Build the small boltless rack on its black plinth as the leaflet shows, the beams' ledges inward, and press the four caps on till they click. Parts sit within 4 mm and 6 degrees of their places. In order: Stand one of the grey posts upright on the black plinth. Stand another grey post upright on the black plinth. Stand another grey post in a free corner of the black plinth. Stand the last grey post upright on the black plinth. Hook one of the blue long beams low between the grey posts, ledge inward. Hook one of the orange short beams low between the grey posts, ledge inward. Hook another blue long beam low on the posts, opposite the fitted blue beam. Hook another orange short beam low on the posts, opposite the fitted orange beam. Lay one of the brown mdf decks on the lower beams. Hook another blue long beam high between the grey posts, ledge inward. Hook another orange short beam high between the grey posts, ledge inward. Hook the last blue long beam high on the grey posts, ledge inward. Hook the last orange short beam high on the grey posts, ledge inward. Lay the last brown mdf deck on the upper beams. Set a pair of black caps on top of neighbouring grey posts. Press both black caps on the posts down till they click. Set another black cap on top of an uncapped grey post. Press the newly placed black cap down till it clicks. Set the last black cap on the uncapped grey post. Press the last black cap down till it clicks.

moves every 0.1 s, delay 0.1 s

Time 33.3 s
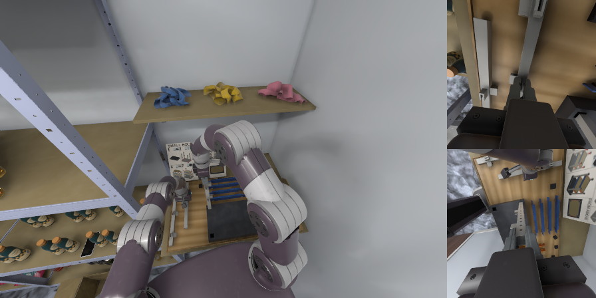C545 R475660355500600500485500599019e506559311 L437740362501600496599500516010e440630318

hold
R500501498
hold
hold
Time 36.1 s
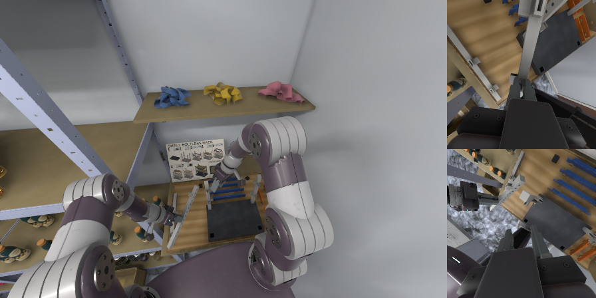C544 R491655342458590487565539565038e527551306 L444696322547585524575475439010e424580288

R518501486484529508500 L526491499515525493500
R517500487486527508500 L533495507516527493500
R514500488489521506500 L537499514516527493500
R509500491492514504500 L537501518515526493500
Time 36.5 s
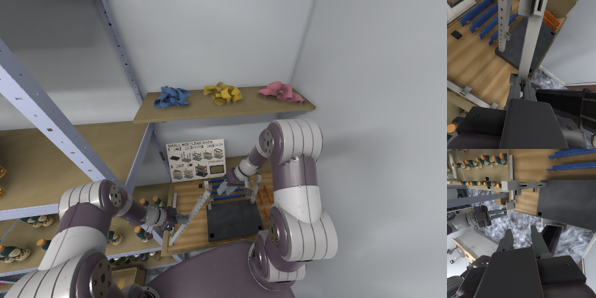C544 R498655336442581489578558524038e534551304 L456693322564574520544486411010e427586290

R505500495496507502500 L529501516513521494500
L520501512509515495500
R499499498500500500500 L510500506505508497500
R499499498500500500500
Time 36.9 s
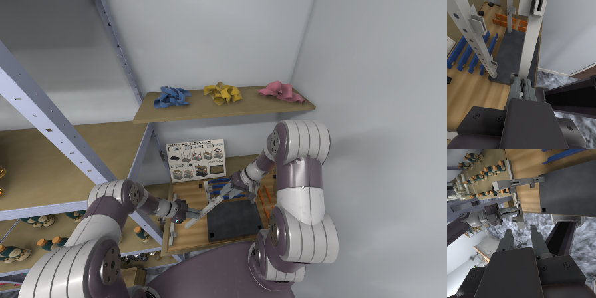C545 R500655334439579490578562513038e535551303 L467694329574567512517499401010e431592295

hold
hold
hold
hold
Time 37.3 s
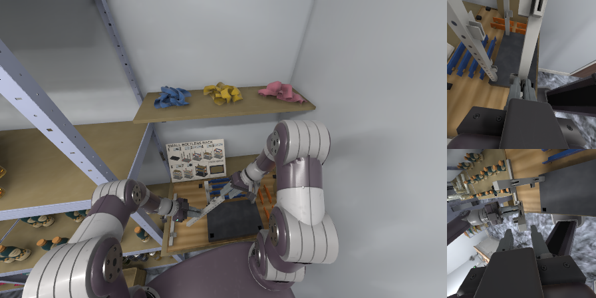C544 R500655334439579490578562513038e535551304 L467694329574566512516500401010e431592295

hold
R495507498
R491514496500501501500
R490515496
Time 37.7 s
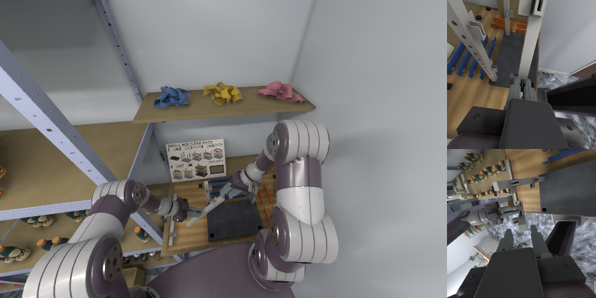C545 R499658334439579490578562513038e534553306 L467694329574566512516500401010e431592295

R490513497
R490513497
R491511497500500500500
R495506497
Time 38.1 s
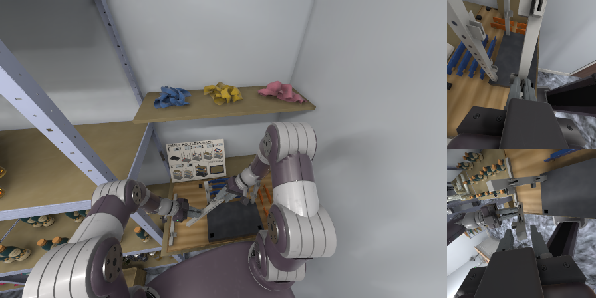C545 R494664333438578490577562512038e532557309 L467694329574566512516500401010e431592295

R498501498500500500462
hold
hold
hold
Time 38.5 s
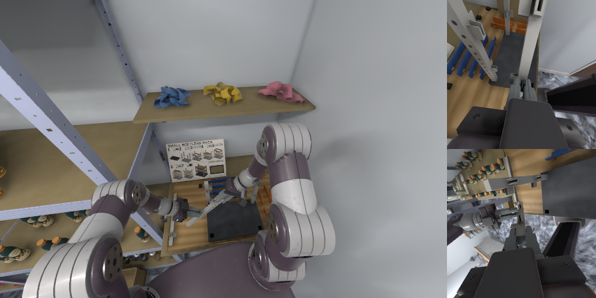C545 R494665333439578490577562512019e532557310 L467694329574566512516500401010e431592295

L501499499500500500516
hold
hold
hold
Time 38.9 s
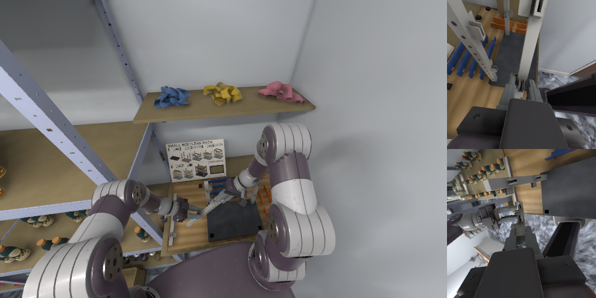C545 R494665333439579490578562512019e532557310 L468694329574566512516500401026e431592295

L498498498
R500499499 L490491497
R502498499500500500500 L482484497500499500500
R512495497501500496500 L480483498496496503500
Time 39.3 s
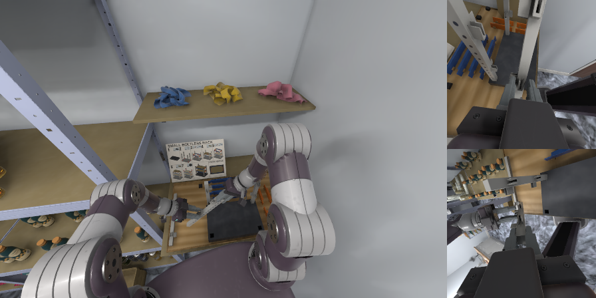C545 R494665333439579490578562512019e532557310 L465692328574566512516500401026e429589293

R525492495502500492500 L483487500492492506500
R541487494502500488500 L488493503489489507500
R553483493502500485500 L491500507488485508500
R559482493503500483500 L489507511487480510500
